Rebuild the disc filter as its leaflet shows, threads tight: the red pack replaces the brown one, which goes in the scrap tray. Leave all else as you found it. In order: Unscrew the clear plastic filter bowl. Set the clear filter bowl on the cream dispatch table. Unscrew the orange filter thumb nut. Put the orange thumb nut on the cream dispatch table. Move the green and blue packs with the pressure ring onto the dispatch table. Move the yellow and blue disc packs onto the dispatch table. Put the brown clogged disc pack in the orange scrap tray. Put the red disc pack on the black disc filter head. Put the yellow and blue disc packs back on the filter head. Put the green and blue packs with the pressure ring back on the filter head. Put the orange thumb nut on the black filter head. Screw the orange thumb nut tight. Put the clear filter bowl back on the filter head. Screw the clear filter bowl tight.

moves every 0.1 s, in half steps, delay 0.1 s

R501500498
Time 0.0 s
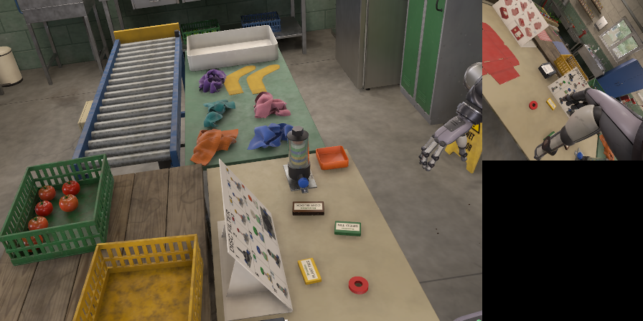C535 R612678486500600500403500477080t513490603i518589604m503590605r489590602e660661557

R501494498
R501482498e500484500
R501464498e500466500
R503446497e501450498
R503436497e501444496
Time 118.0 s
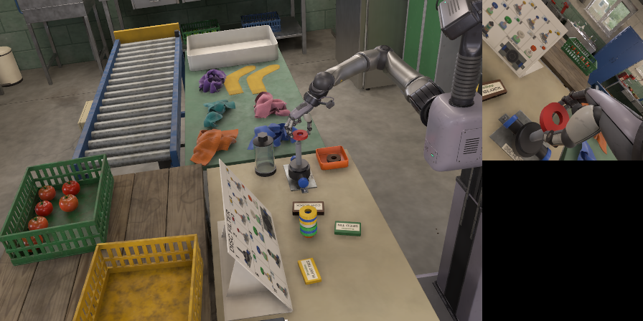C535 R534724612501599489401500488048t513509605i520570606m505570605r492536547e618681662

R495498522
hold
hold
hold
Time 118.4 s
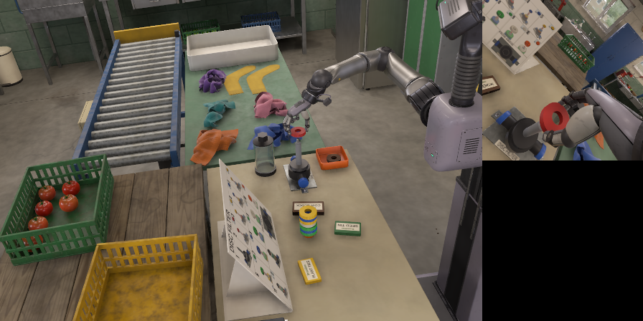C535 R533723616501599489400500490048t513509605i520570606m505570605r492536547e620683663

hold
hold
hold
hold
R501498496
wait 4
R501508498
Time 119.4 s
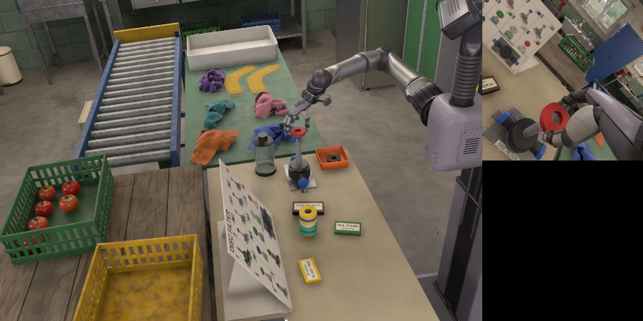C535 R533723616501599489400500490048t513509605i520570606m505570605r492536547e620683663

R501518498
R501532498
R498538499
R498542499
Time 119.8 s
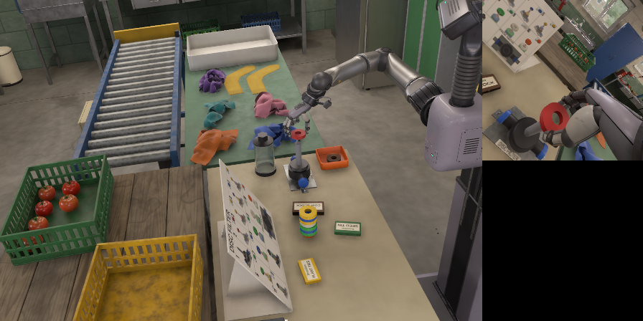C535 R533727616501599489400500490048t513509605i520570606m505570605r492536547e620684663

R500542497t502520497i498490499
R501542498
R501542498
R501542498
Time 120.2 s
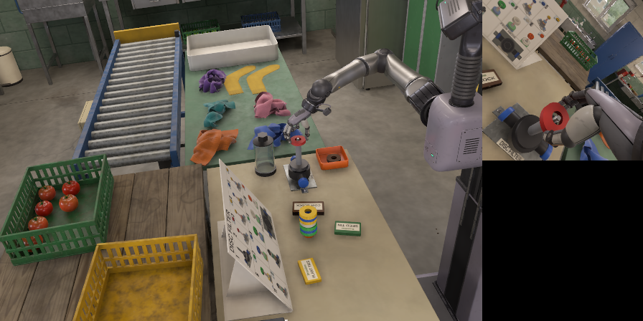C535 R533734616501599489400500490049t513509605i520570606m505570605r492536547e619685663

R501540498496500499500t501522497i499489499
R500538500486500499500
R500538503476500498500
R499540504467500496500
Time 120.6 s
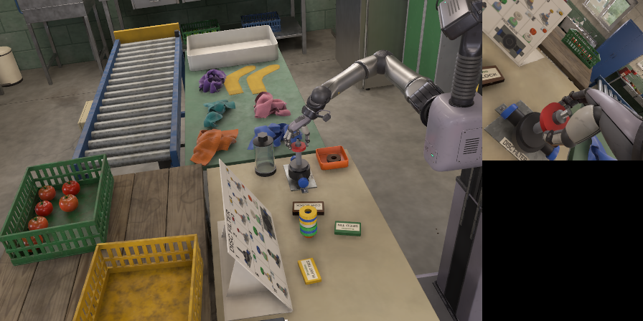C535 R533740616501599485400500490048t513509605i520570606m505570605r492536547e619686663

R501542506464500497500
R500548503470502499500t501523496i499488499
R500552503479502501500
R500556500
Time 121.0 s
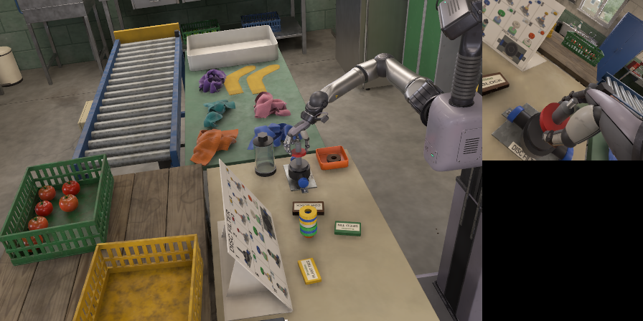C535 R533747616503595468400500490048t513509605i520570606m505570605r492536547e621690664

R500554500
R501544498498500499500
R501532498t501517498i499491499m501492499
Rt500506500i500497500m500497500
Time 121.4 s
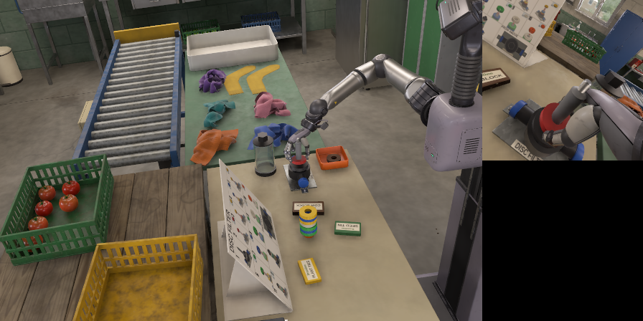C535 R533755616503593464400500491048t513509605i520570606m505570605r492536547e619690664

Rt500499500i500501500m500501500
R501504498t500498500i500502500m500502500
Rt500497500i500503500m500503500
Rt500497500i500504500m500505500
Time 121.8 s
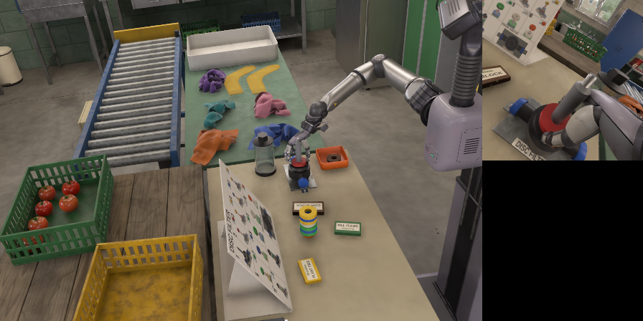C535 R533757616503593464400500491053t513506605i520572606m505571605r492536547e618690663

Rt500490500i500510500m500512500r500499504
R500500497t500492500i500507500m500514500r500498505
Rm500508500r500498506
Rm500501500r500499504
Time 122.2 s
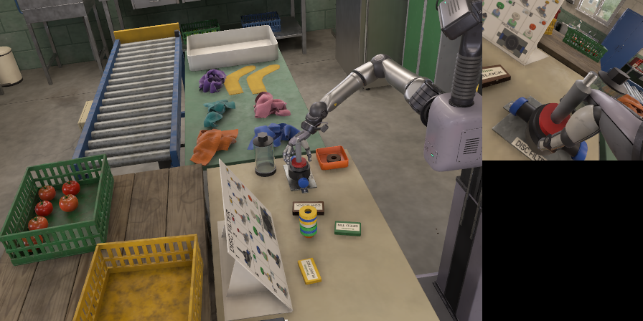C535 R533757616503593464400500491072t513498605i520581606m506584605r492534551e618690663

Ri500501500m500498501r500500503
Rr500500502
Rm500499500
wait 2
R501490498
R501476498
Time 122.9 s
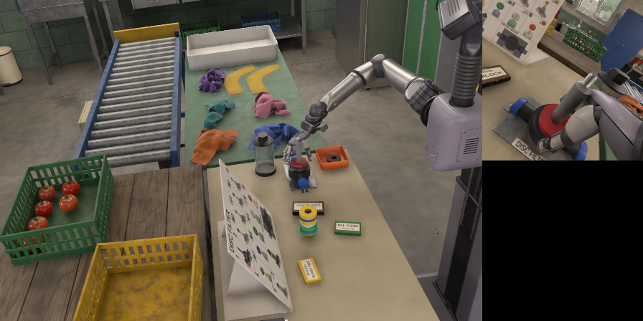C535 R533757616503593464400500491072t513497605i520582606m505582605r492534555e618690663

R501450498
R500426497
R500406497
R501394496
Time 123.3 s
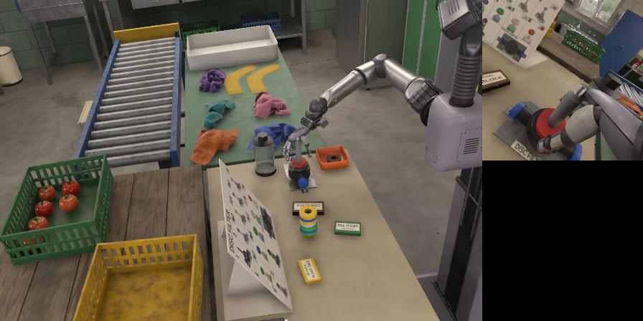C535 R533751616503593464400500491072t513497605i520582606m505582605r492534555e620691664

R502390494
R502394491
R502412476
R501436452
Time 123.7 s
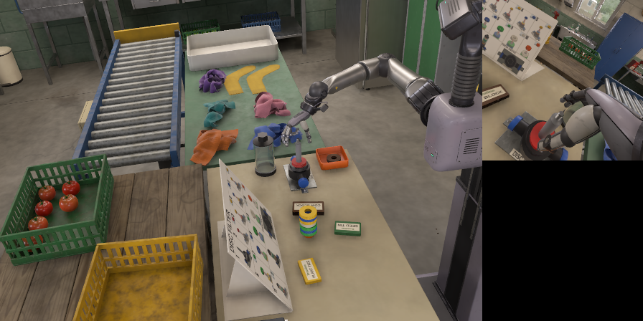C535 R533734616503593464400500491072t513497605i520582606m505582605r492534555e623690665

R498462419
R497482392
R496498371
R498510359497500500500e428438455
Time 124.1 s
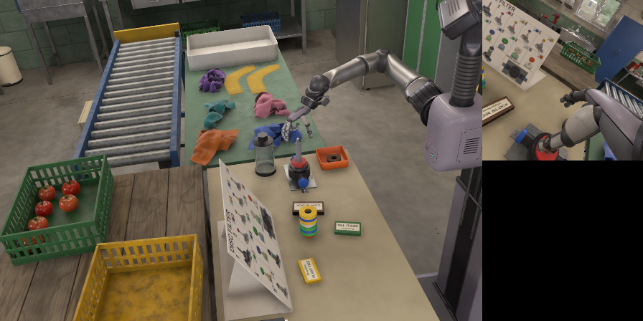C535 R533726606503593465400500491072t513497605i520582606m505582605r492534555e619684663

R500520356e422440444
R499526358e416448435
R499528361e414452425
R499530361e412464418
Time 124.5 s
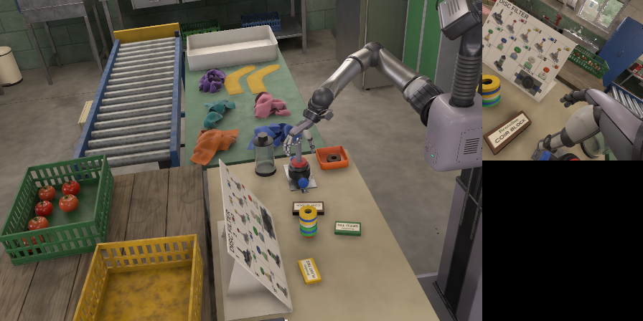C535 R532729584503593464400500491072t513497605i520582606m505582605r492534555e607673654

R499532361
R499532361
R498532362
R498532365
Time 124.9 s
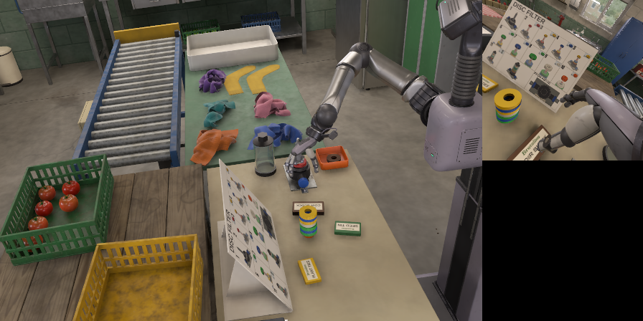C535 R532734562503593464400500490072t513497605i520582606m505582605r492534555e592668640

R500528376
R501524390497500500500e450516416
R501518416
R501512442
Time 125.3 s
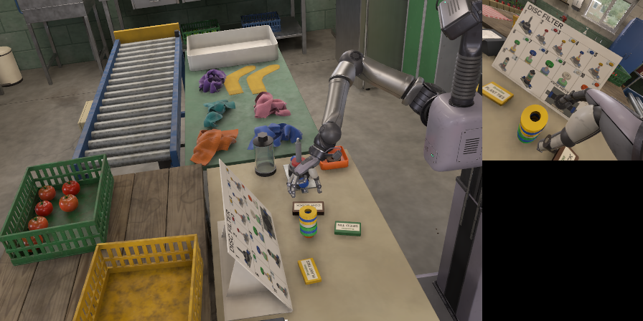C535 R532739541504593463400500491072t513497605i520582606m505582605r492534555e582668623

R501506467
hold
hold
hold
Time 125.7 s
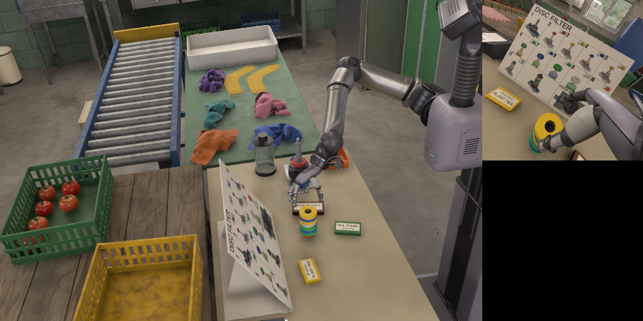C535 R532740534504593463400500491072t513497605i520582606m505582605r492534555e579670618

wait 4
R502498501
hold
hold
hold
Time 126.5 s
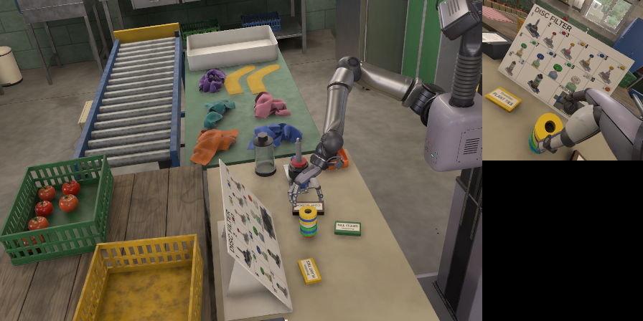C535 R532740534504593463400500491072t513497605i520582606m505582605r492534555e579670618

hold
R501508498
R501522498
R501544498
R501562498
R500570500
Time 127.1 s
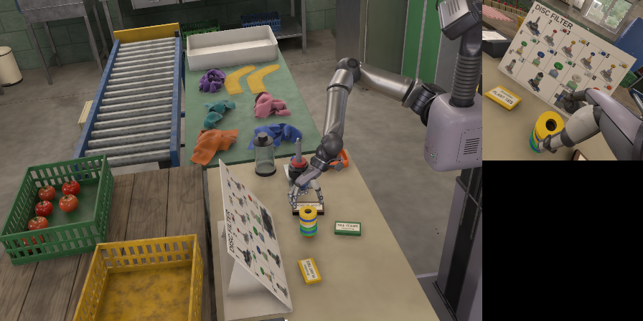C535 R532743534503593463400500491072t513497605i520582606m505582605r492534555e578671617

R502568501t500503500i500497500m500496500
R502554501t500511500i500489500m500488500
R503538500t500511500m500488500
R501520498t500510500i500490500m500488500
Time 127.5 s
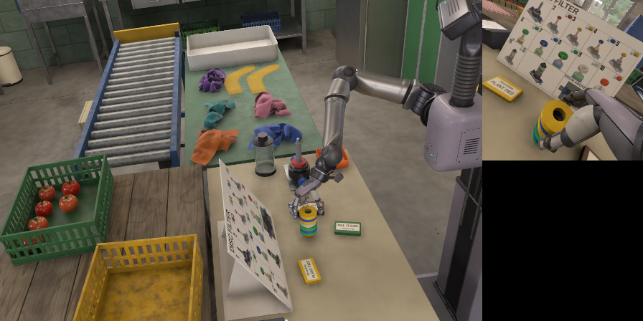C535 R532754535504593463400500490064t513501605i520577606m505577605r492534555e576678616

R501510498t500503500i500497500m500495500
Rt499498500i500501500m500499500
Rt500512499i499496499m500494499r500500499
Rt501526496i499488499m499488497r500500498
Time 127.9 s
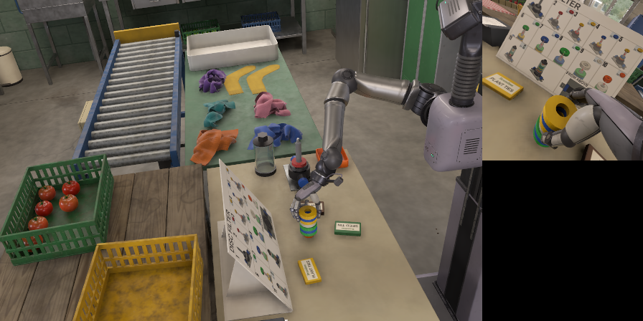C535 R532757535503593462400500491052t513506605i520571606m506570605r492534555e575680616

Rt502535492i499484498m499484496r500500497
Rm499484496
Rt502535491i498482497m500481495r500500498
Rt502533491i498483497r500500498
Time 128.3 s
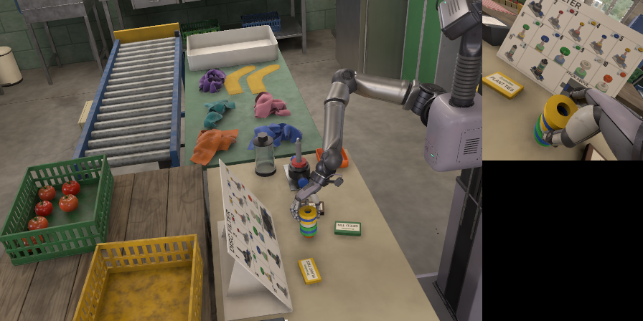C535 R532757535503593463400500491047t513509605i520569605m505569605r492534552e575680616

Rt501530493i498484498m500483496r500500498
R501498498t501526495i499487498m500485497r500500498
R501490498t501523496i499488499m500487498r500500498
R501482498t501521497i499490499m500488498r500501498
R501464498t500519497i499491499m500489498e507482508
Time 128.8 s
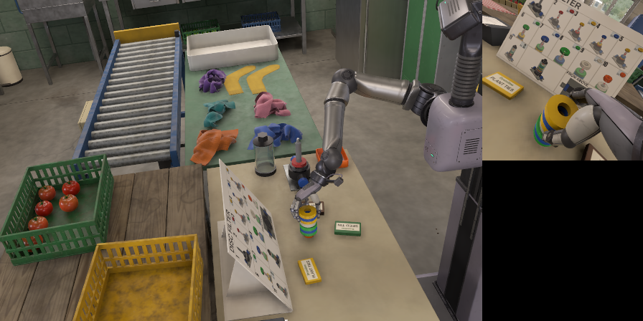C535 R532757535504593463400500491048t513509605i520569605m505569605r492534549e575680616

R502452501t500518498r500501499
R503446513r500501499
R503450531t501521497i499490499m500488497
R504456552t502525496i499489499m500487497r500501499
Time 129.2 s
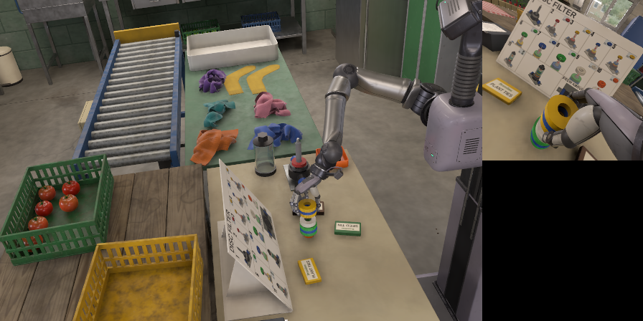C535 R532750536503593463400500491048t512508605i520568605m505569605r492535548e577676617

R504458575t502527495i499488499m500486497
R505454596
R505450612e566476594
R507446619e576482597
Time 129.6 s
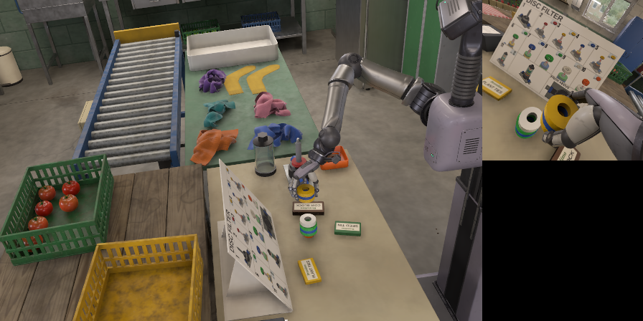C535 R532743548503593463400500491048t512508605i520568606m505569605r492536547e582671627

R507446622e583488595
R508446624t502525496e588496592
R508446624e592508587
R508448624e591522581
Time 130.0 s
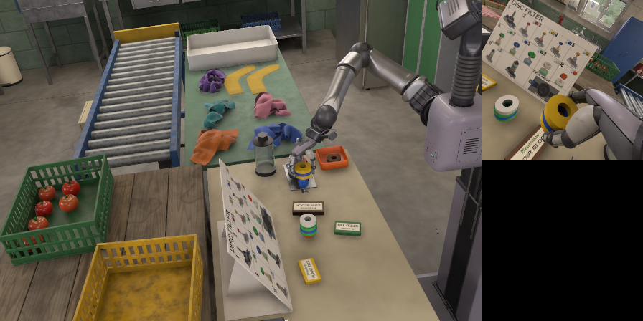C535 R532734569503593463400500491048t512508605i520568606m505569605r492536547e595668642

R508450624t502524496i498489498m500487497e589540577
R505458627
R507466629
R506476626t502523496
